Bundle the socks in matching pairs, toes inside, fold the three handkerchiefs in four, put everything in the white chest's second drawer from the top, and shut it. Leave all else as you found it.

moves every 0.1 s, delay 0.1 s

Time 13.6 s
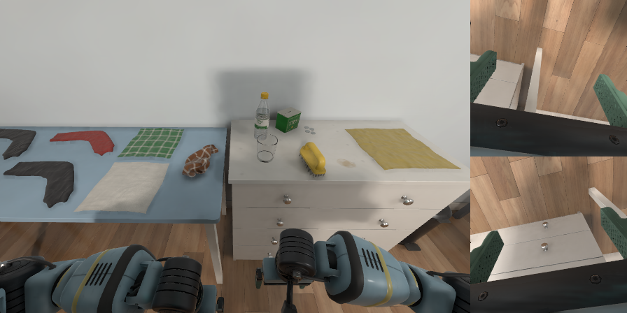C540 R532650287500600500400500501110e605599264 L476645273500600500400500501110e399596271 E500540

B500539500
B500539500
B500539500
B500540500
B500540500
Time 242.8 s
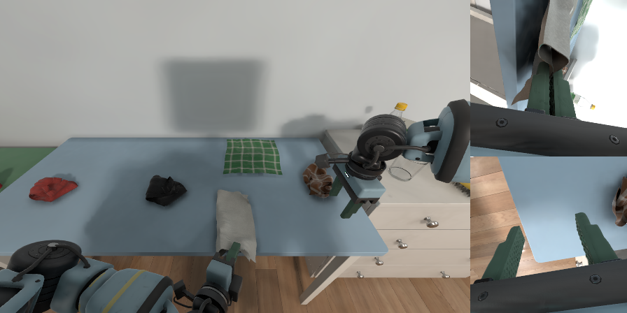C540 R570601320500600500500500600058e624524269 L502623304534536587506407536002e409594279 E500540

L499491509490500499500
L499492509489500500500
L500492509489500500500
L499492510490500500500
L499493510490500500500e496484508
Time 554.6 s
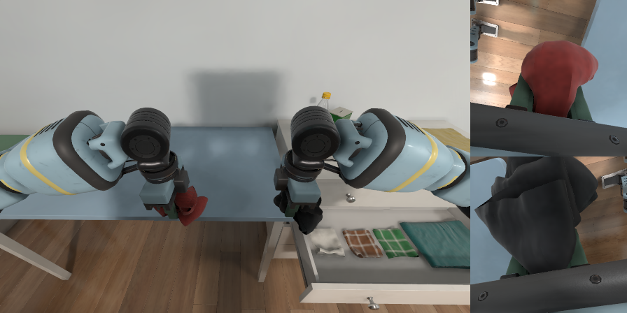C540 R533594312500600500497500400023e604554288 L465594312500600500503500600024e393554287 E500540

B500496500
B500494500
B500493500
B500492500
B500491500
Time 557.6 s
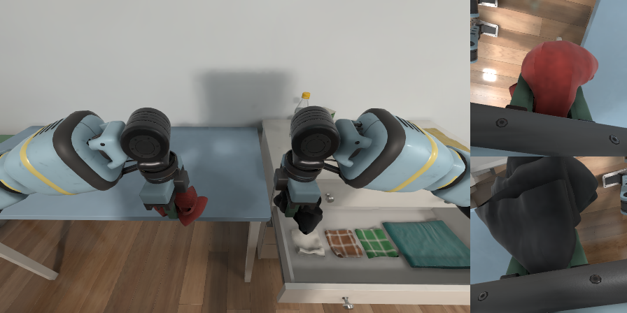C540 R533594312500600500497500400023e604554288 L465594312500600500503500600024e392554287 E500540

B500490500
B500490500
B500490500
B500491500
B500492500
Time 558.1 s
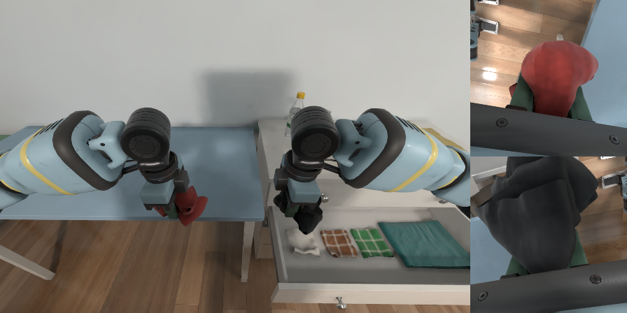C540 R533594312500600500497500400023e604554288 L465594312500600500503500600024e392554287 E500540

B500493500
B500495500
B500496500
hold
B500499500
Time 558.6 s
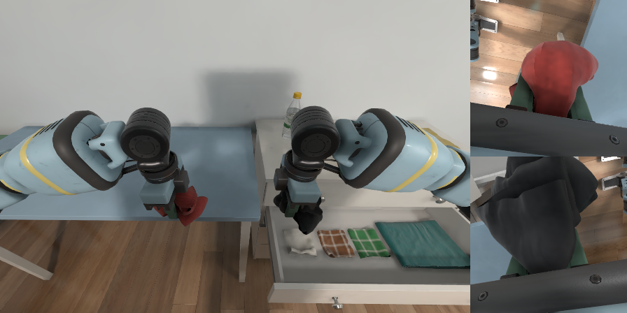C540 R533594312500600500497500400023e604554288 L465594312500600500503500600024e393554287 E500540

B500499500
B500498500
B500496500
B500495500
B500494500
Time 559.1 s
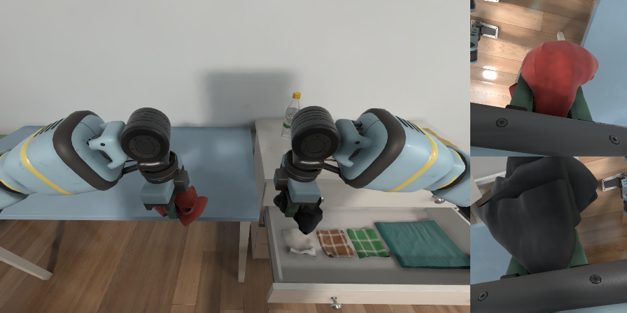C540 R533594312500600500497500400023e604554288 L465594312500600500503500600024e393554287 E500540

B500493500
B500492500
B500491500
B500490500
B500489500
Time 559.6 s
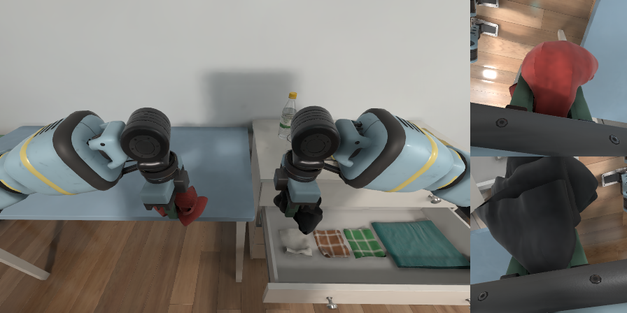C540 R533594312500600500497500400023e604554288 L465594312500600500503500600024e392554287 E500540

B500489500
B500490500
B500490500
B500491500
B500491500
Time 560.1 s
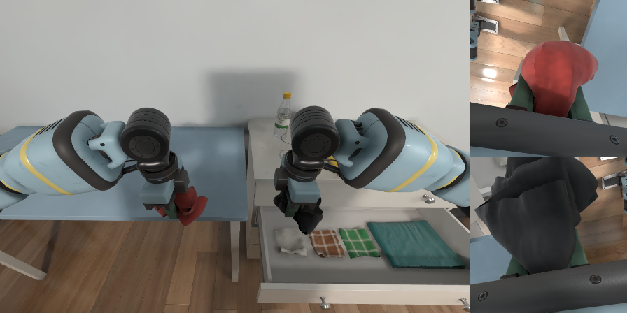C540 R533594312500600500497500400023e604554288 L465594312500600500503500600024e392554287 E500540

B500492500
B500493500
B500494500
B500495500
hold
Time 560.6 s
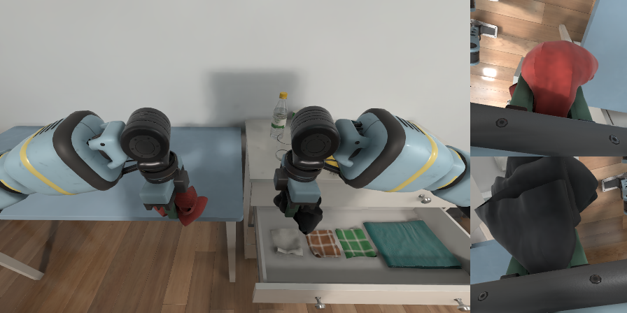C540 R533594312500600500497500400023e604554288 L465594312500600500503500600024e393554287 E500540

B500499500
hold
B500498500
B500497500
B500495500
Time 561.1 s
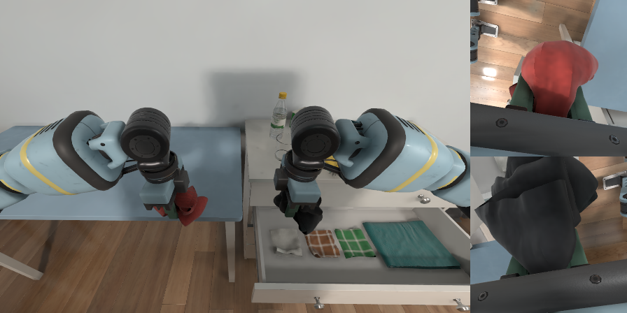C540 R533594312501600500497500400023e605554288 L465594312500600500503500600024e393554287 E500540

B500494500
B500493500
B500492500
B500491500
B500490500
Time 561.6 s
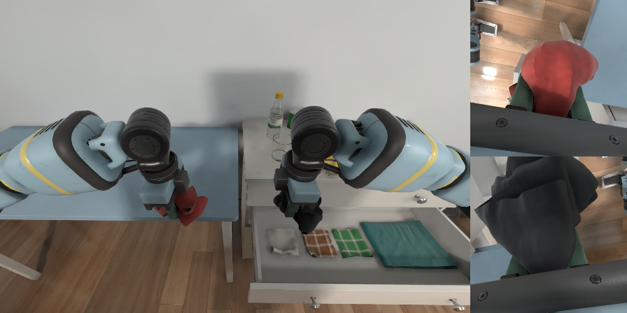C540 R533594312500600500497500400023e604554288 L465594312500600500503500600024e393554287 E500540

B500490500
B500489500
B500489500
B500490500
B500491500
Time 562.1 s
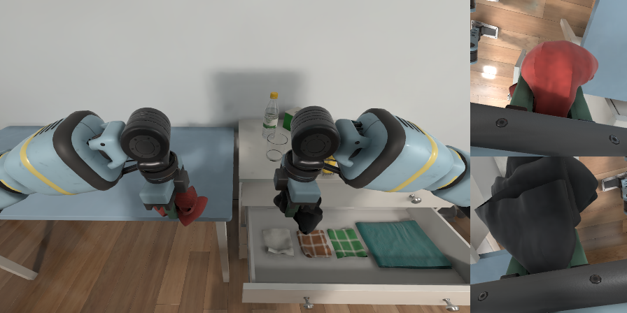C540 R533594312500600500497500400023e604554288 L465594312500600500503500600024e392554287 E500540

B500491500
B500491500
B500492500
B500494500
B500496500
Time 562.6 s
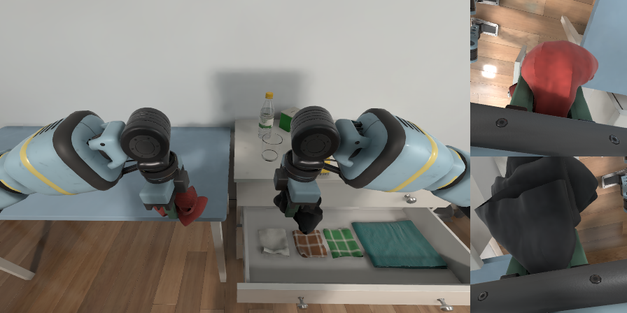C540 R533594312500600500497500400023e604554288 L464594312500600500503500600024e392554287 E500540

B500497500
hold
B500499500
B500498500
B500497500
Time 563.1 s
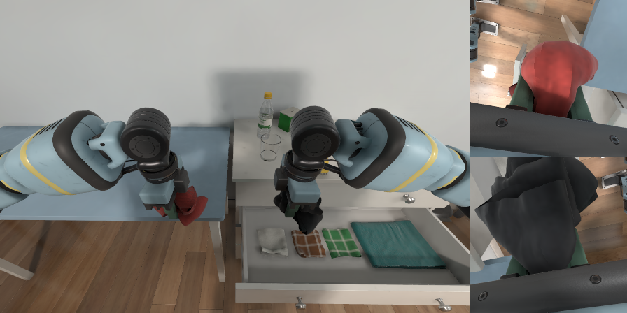C540 R533594312500600500497500400023e604554288 L465594312500600500503500600024e393554287 E500540

B500496500
B500495500
B500493500
B500492500
B500491500
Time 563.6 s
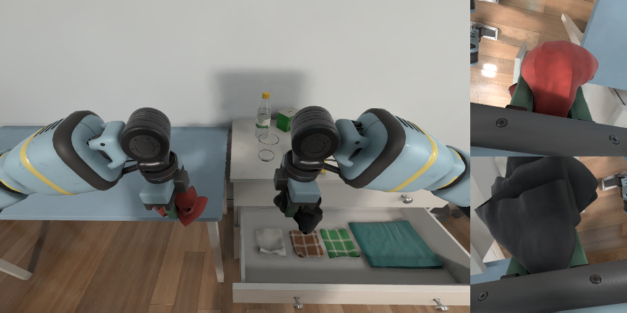C540 R533594312501600500497500400023e604554288 L465594312500600500503500600024e393554287 E500540

B500490500
B500490500
B500490500
B500490500
B500490500
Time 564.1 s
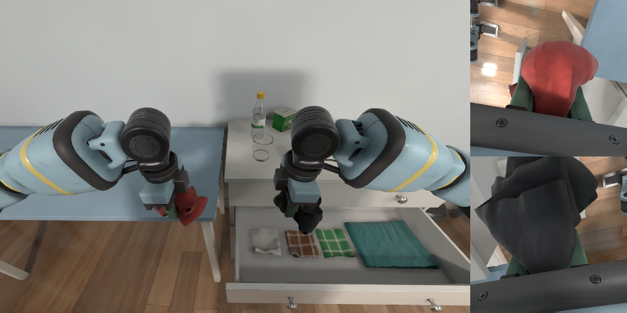C540 R533594312500600500497500400023e604554288 L465594312500600500503500600024e392554287 E500540

B500490500
B500490500
B500491500
B500493500
B500494500
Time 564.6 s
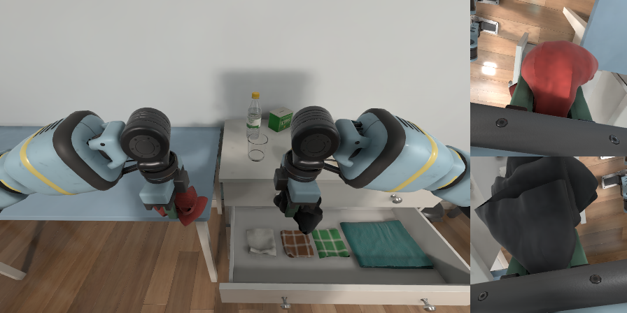C540 R533594312500600500497500400023e604554288 L464594312500600500503500600024e392554287 E500540

B500495500
B500496500
hold
hold
B500499500
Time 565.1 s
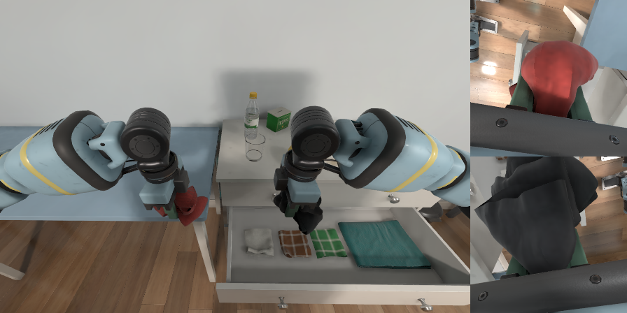C540 R533594312500600500497500400023e604554288 L464594312500600500503500600024e393554287 E500540

B500497500
B500496500
B500495500
B500493500
B500492500
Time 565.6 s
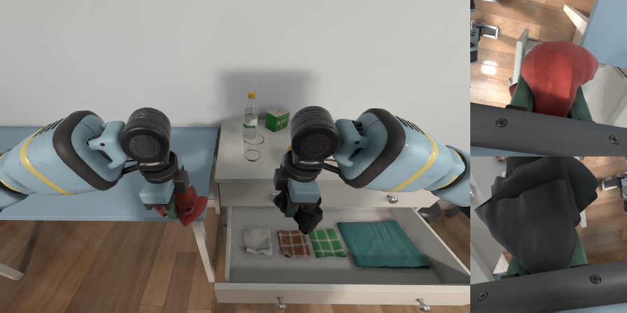C540 R533594312500600500497500400023e604554288 L465594312500600500503500600024e393554287 E500540

B500491500
B500490500
B500490500
B500490500
B500490500
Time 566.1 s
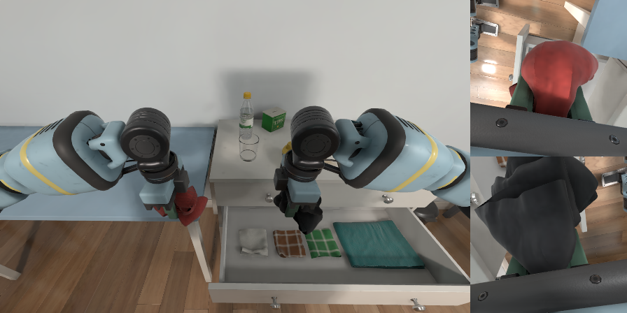C540 R533594312500600500497500400023e604554288 L465594312500600500503500600024e392554287 E500540

B500490500
B500490500
B500491500
B500492500
B500493500
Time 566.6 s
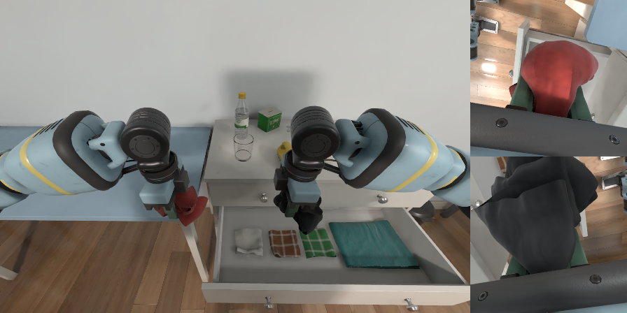C540 R533594312500600500497500400023e604554288 L464594312500600500503500600024e392554287 E500540

B500494500
B500495500
B500496500
hold
hold
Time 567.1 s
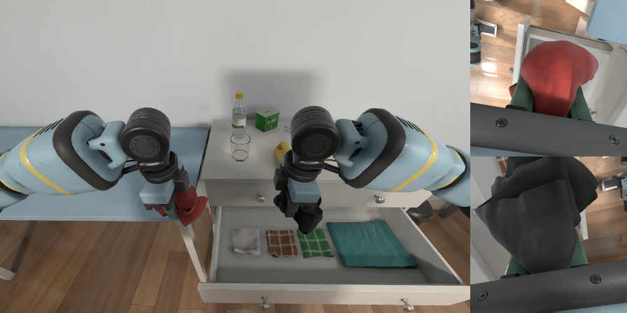C540 R533594312500600500497500400023e604554288 L464594312500600500503500600024e393554287 E500540

B500499500
B500497500
B500495500
B500493500
B500492500
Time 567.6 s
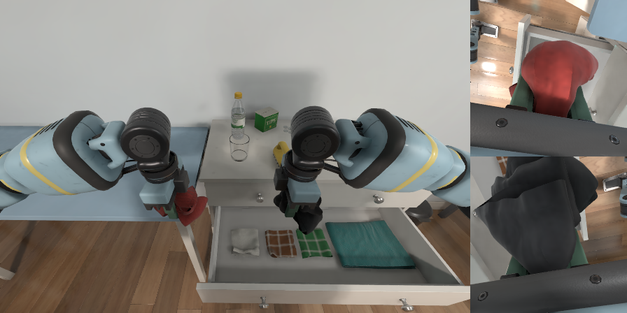C540 R533594312500600500497500400023e604554288 L465594312500600500503500600024e393554287 E500540

B500491500
B500490500
B500489500
B500487500
B500486500
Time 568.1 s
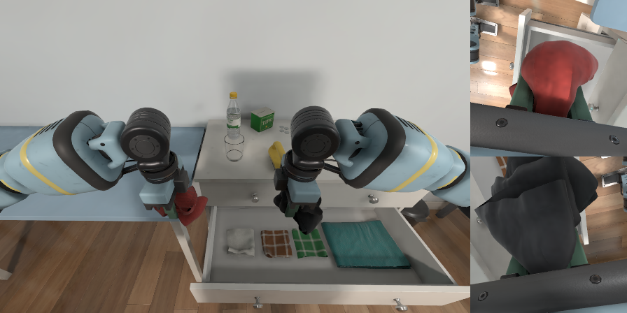C540 R533594312500600500497500400023e604554288 L465594312500600500503500600024e392554287 E500540

B500485500
B500485500
B500484500
B500483500
B500483500
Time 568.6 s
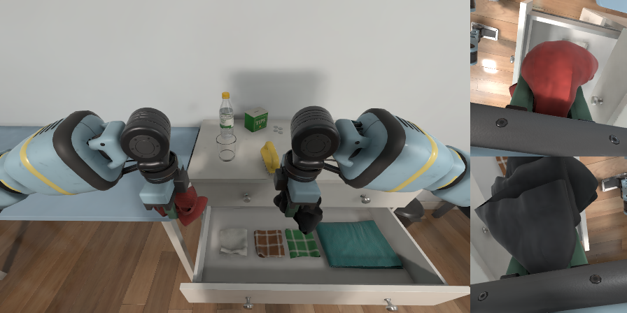C540 R533594312500600500497500400023e604554288 L465594312500600500503500600024e392554287 E500540

B500483500
B500482500
B500482500
B500483500
B500484499
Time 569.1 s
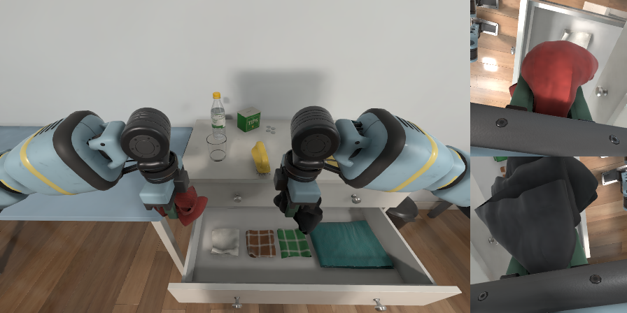C540 R533594312500600500497500400023e603554288 L465594312500600500503500600024e392554287 E500540

B500484500
B500484500
B500485500
B500486500
B500487500
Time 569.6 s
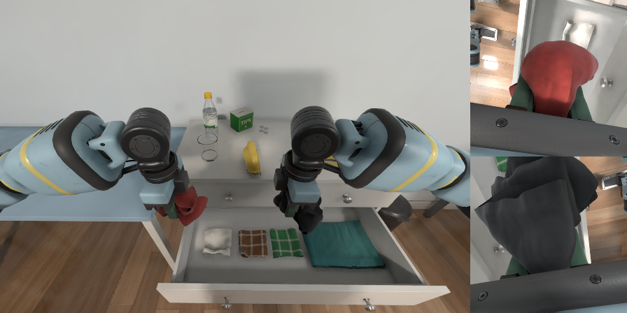C540 R533594312500600500497500400023e603554288 L464594312500600500503500600024e392554287 E500540

B500488500
B500489500
B500491500
B500492500
B500493500
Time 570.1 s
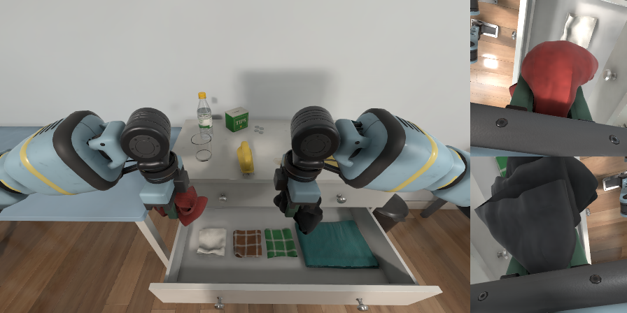C540 R533594312500600500497500400023e604554288 L464594312500600500503500600024e392554287 E500540

B500495500
B500497500
B500498500
hold
hold
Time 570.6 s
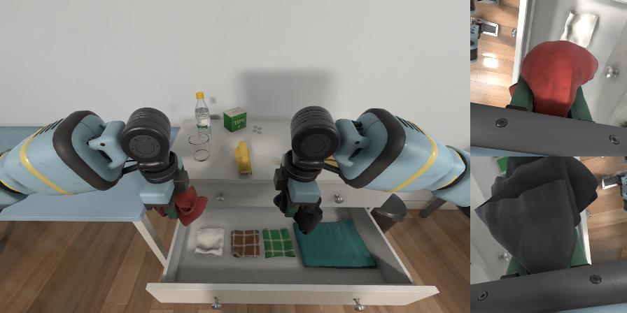C540 R533594312500600500497500400023e604554288 L465594312500600500503500600024e393554287 E500540

hold
R500504500e499507501 L500504500e501507501
R500510500e498518502 L500510500e502518502
R500516499499500500500e498528503 L500516499499500500500e502527503
R500519500e498532504 L500519500e502532504
R500523500e498535504 L500523500e502535504
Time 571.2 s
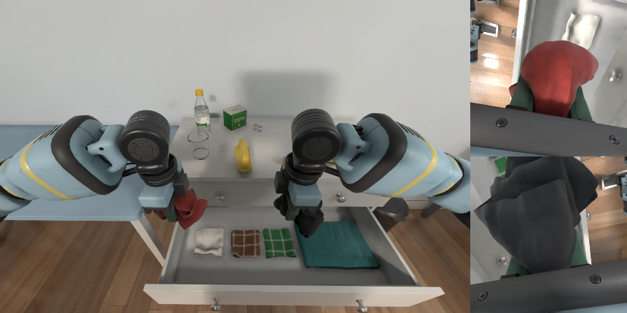C540 R533594310500600499497499400023e604556287 L464594309500600499503501600024e393556286 E500540

R500527500e498536503 L500526500e502536503
R500527500e498535502 L500527500e502534502
R500522500e498529502 L501522500e502529503
R500519500e499525503 L501519500e502526503
R500519500e499525503 L500519500e501526503
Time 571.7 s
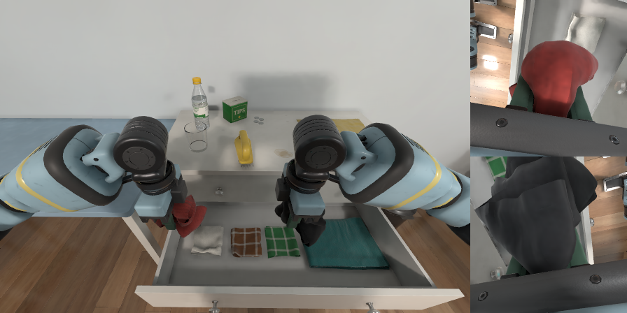C540 R533595306500600499497499400023e603561284 L465595305500600499503501600024e394561283 E500540

R500522500e498528502 L500523500e501528502
R500521500e498527502 L500521500e501526502
R500520500e499525502 L500520500e501525502
R500520500e499524502 L500520500e501525502
R500519500e499523502 L500519500e501524502
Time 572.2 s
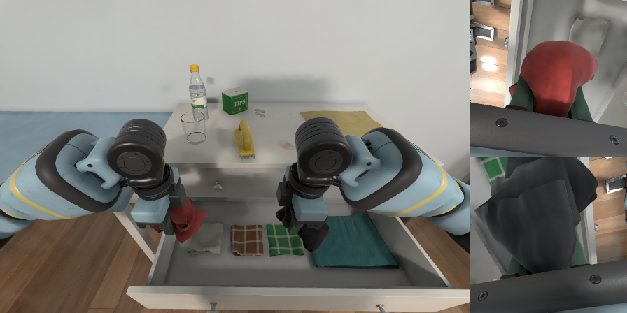C540 R533595302500600499497499400023e602563282 L465594302500600499503501600024e395564281 E500540

R500518501e499523502 L500518500e501522502
R500518501e499523502 L500518500e501522502
R500518500e499523503 L500518500e501522503
R500520500e499525503 L500520501e501525503
R500520500e498526503 L500520501e502526503
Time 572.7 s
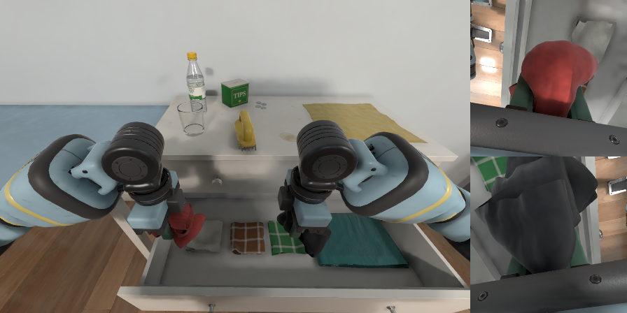C540 R533594300500600499497499400023e602565281 L464594299500600499503501600024e395566280 E500540

R500519500e498525503 L500519500e502525503
R500514500e498522504 L500514499e502522504
R500508500501500500500e498516504 L500508499501500500500e502516504
Le501507503
hold
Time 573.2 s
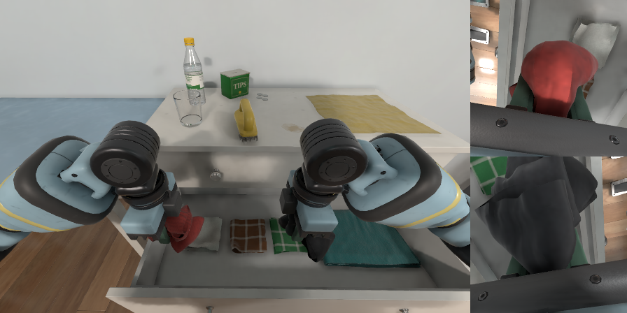C540 R533591297500600500497500400023e601568279 L464591296500600500503500600024e396568278 E500540

hold
hold
hold
hold
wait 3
R504511501498499500500e508498496 L507511501498500500500e501496502
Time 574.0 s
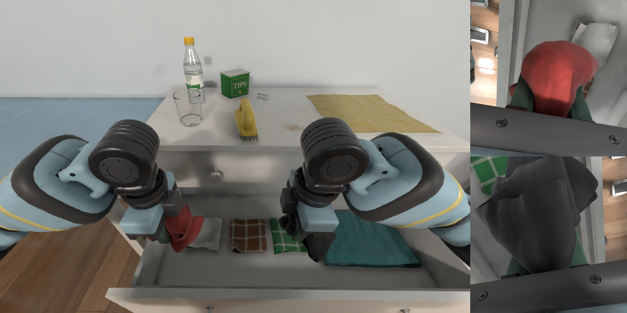C540 R533591297500600500497500400023e601568280 L464591296500600500503500600024e396568279 E500540

R507522501496498500500e514496493 L514522502496500500500e503492504
R510527502495497501500e516495492 L517526503495500500500e505490506
R509526502495497501500e514496493 L516526502495499500500e506490507
R509526502495497500500e512495494 L515526502496499500500e507490508
R509525503495497500500e510496495 L515525502496500500500e510496507
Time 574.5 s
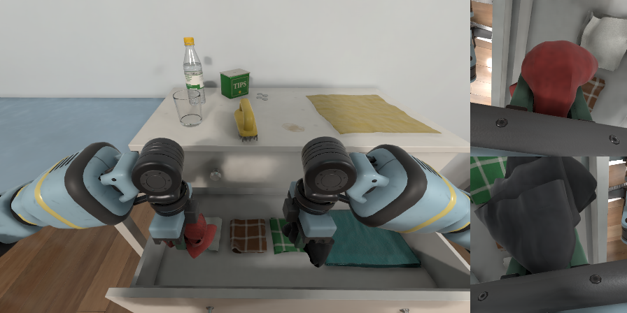C540 R537603297500600493501493400023e607566277 L472603297499600492502508600024e398564281 E500540

R510525503495497501500e508501494 L516525502495500500500e514506505
R509525502496497501500 L517526502495499499500e516513503
R509526502496497501500 L516526502496499499500
R509526502495497500500 L515525501496500500500
R507525499495498500500 L511525500496500500500
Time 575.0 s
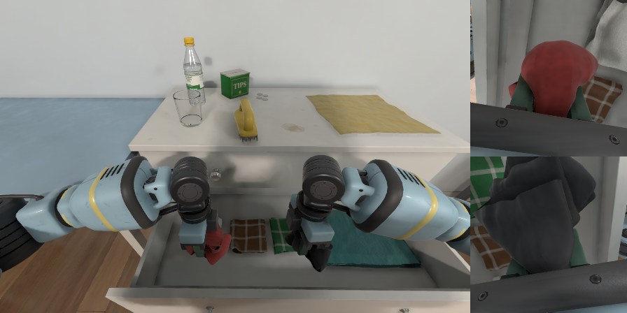C540 R542617299499599484507484402023e611568273 L480617299500599484501516599024e406567284 E500540

R506525496496498501500 L507526498495500500500
R506525495496497501500 L504525497495500500500
R506525495495497500500 L503525496496500500500
R505525496495498500500 L503525497496500500500
R505523496496498501500 L503523497496500500500
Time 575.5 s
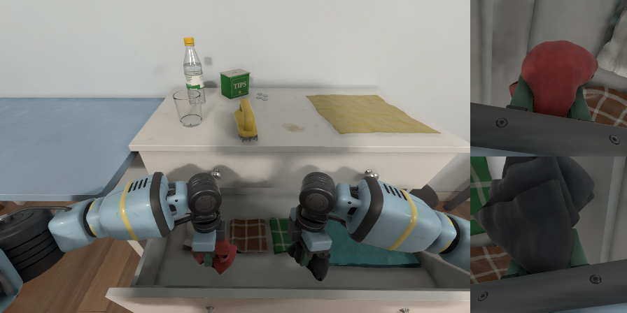C540 R546631297500597475511475404023e611574271 L483631297500597475501525597024e411575283 E500540

R503514497 L502514498
R501505499 L501505499499500500500
R500500500
hold
hold
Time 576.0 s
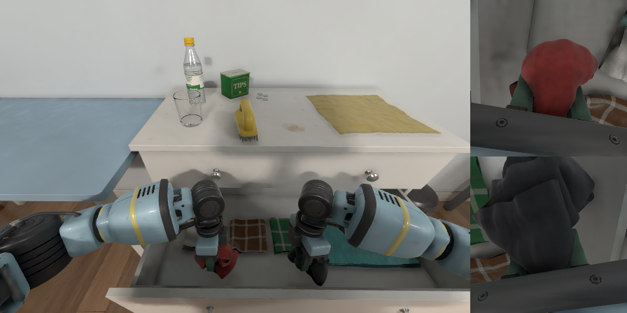C540 R547636296499596472513473405023e611576269 L484636297499596472501528596024e413578282 E500540

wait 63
R497505500 L498505500
R493509500 L497509500
R492511499499500499500 L496512499
R492511500 L496511499
R492512500 L495511500
